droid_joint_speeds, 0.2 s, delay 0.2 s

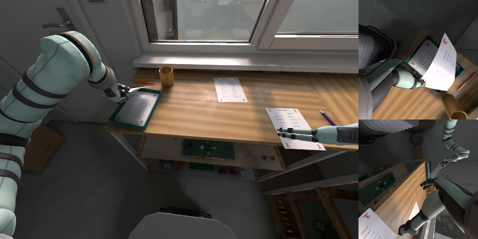R joints -5 80 32 127 127 -67 -56, 446 -323 127, 57 0 -82, -1 100 0, 81, tips 12 -19 98, 18 98 99, 4 98 100. L joints 66 65 -22 120 118 -130 -86, 562 244 167, 86 -14 -50, 49 -8 87, 0, tips 12 -35 105, 14 -44 106, 5 -37 58. Torso joints 119. Base. Head 6 36. Camera 235 9 451, 59 9 -80, 10 -99 -3

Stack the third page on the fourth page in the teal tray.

[0.00, 0.00, -0.02, 0.00, -0.01, 0.01, -0.01, 0.00, 0.000, 0.000, 0.000, 0.000, 0.000, 0.000, 0.000, 0.000, 0.000, -0.48, -0.29, -0.04, 0.17, -0.53, 0.02, -0.02, 0.99, 0.000, 0.000, 0.000, 0.000, 0.000, 0.000, 0.000, 0.000, 0.000, 0.002, 0.000, 0.000, 0.00, 0.00, 0.00]
